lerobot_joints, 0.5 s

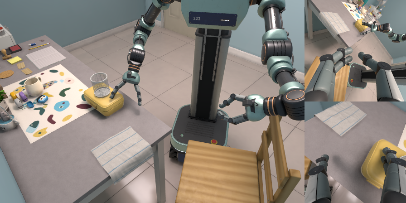R joints -22 35 122 12 -54 101, 476 -356 78, 71 -7 -70, 12 -97 22, 126, tips 0 -75 146, 12 74 147, -12 73 147. L joints 59 7 37 65 -111 35, 624 114 246, -22 -84 -49, -83 -11 55, 13, tips 0 16 146, 12 -14 146, -12 -14 146. Torso joints 695. Camera 1264 85 814, -71 -27 -65, -31 95 -5
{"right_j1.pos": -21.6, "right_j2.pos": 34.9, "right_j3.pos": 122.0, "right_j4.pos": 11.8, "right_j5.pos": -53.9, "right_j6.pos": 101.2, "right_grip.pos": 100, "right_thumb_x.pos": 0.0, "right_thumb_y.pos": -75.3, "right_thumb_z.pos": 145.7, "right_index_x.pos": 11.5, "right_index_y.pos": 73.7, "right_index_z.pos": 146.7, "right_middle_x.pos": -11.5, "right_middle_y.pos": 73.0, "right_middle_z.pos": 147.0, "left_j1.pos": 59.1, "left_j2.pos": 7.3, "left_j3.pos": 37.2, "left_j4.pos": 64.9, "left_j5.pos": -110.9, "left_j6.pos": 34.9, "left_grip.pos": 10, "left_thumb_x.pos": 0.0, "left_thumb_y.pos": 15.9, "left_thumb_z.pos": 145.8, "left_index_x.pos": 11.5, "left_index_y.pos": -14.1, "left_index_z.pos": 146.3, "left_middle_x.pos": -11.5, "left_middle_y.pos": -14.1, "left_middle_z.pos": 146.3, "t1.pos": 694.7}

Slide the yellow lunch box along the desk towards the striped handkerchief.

{"right_j1.pos": -20.4, "right_j2.pos": 21.2, "right_j3.pos": 124.3, "right_j4.pos": 18.7, "right_j5.pos": -56.4, "right_j6.pos": 75.8, "right_grip.pos": 92, "right_thumb_x.pos": 0.0, "right_thumb_y.pos": -74.3, "right_thumb_z.pos": 145.8, "right_index_x.pos": 11.5, "right_index_y.pos": 73.6, "right_index_z.pos": 146.8, "right_middle_x.pos": -11.5, "right_middle_y.pos": 62.9, "right_middle_z.pos": 150.0, "left_j1.pos": 59.2, "left_j2.pos": 7.2, "left_j3.pos": 36.9, "left_j4.pos": 64.8, "left_j5.pos": -110.8, "left_j6.pos": 34.8, "left_grip.pos": 10, "left_thumb_x.pos": 0.0, "left_thumb_y.pos": 15.8, "left_thumb_z.pos": 145.8, "left_index_x.pos": 11.5, "left_index_y.pos": -14.5, "left_index_z.pos": 146.5, "left_middle_x.pos": -11.5, "left_middle_y.pos": -14.5, "left_middle_z.pos": 146.5, "t1.pos": 694.5}
